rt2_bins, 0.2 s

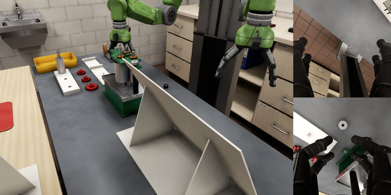R 431 -225 958, 1 0 -100, -34 94 0, 34, tips 18 -25 147, 18 25 147, -18 25 147, -18 -25 147. L 456 336 1060, 0 0 -100, 32 -95 0, 126, tips 18 74 147, 18 -74 147, -18 -74 147, -18 74 147. Base. Camera 1089 503 1345, -64 -56 -52, -65 76 -1

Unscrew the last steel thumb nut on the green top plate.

0 140 124 161 128 128 86 186 128 128 128 128 128 128 128 128 128 128 128 128 128 128 128 128 128 128 0 128 128 128 128 128 128 128 128 128 128 128 128 128 128 128
